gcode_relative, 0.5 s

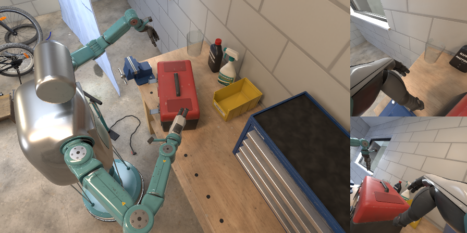R 480 -160 1117, 35 61 -71, 69 34 64, 84, tips 15 -3 125, 21 96 125, 4 96 126. L 610 412 1105, 29 -48 -82, -48 -82 31, 84, tips 15 3 124, 21 -96 125, 4 -96 125. Camera 215 -677 2027, 24 49 -84, 90 -43 0

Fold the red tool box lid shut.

M2
